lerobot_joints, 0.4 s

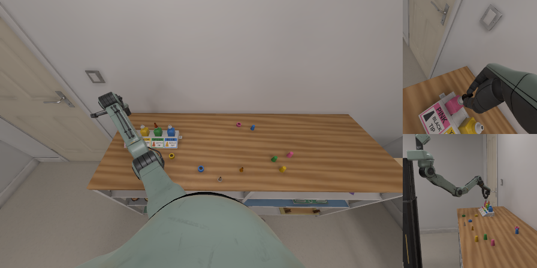R joints -43 51 66 -9 -80 12, 663 527 159, 0 0 -100, 87 49 0, 1, tips 19 44 149, 21 74 150, 8 54 76, -13 51 67. Torso joints 663. Base. Head 5 50. Camera 107 7 758, 64 5 -77, 8 -100 0
{"j1.pos": -42.9, "j2.pos": 50.9, "j3.pos": 65.6, "j4.pos": -8.5, "j5.pos": -80.5, "j6.pos": 12.3, "grip.pos": 1, "thumb_x.pos": 19.3, "thumb_y.pos": 43.9, "thumb_z.pos": 148.5, "index_x.pos": 21.0, "index_y.pos": 73.9, "index_z.pos": 149.5, "middle_x.pos": 8.3, "middle_y.pos": 53.7, "middle_z.pos": 76.1, "ring_x.pos": -13.4, "ring_y.pos": 51.3, "ring_z.pos": 67.2, "t1.pos": 662.7, "forward.pos": 0.0, "left.pos": 0.0, "turn_left.pos": 0.0, "pan.pos": 4.6, "tilt.pos": 50.4}

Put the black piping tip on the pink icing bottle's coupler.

{"j1.pos": -43.0, "j2.pos": 50.7, "j3.pos": 65.6, "j4.pos": -8.5, "j5.pos": -80.1, "j6.pos": 12.4, "grip.pos": 0, "thumb_x.pos": 20.0, "thumb_y.pos": 51.8, "thumb_z.pos": 145.8, "index_x.pos": 21.9, "index_y.pos": 65.2, "index_z.pos": 146.8, "middle_x.pos": 8.3, "middle_y.pos": 53.7, "middle_z.pos": 75.9, "ring_x.pos": -13.3, "ring_y.pos": 50.5, "ring_z.pos": 67.7, "t1.pos": 662.7, "forward.pos": 0.0, "left.pos": 0.0, "turn_left.pos": 0.0, "pan.pos": 4.7, "tilt.pos": 50.4}
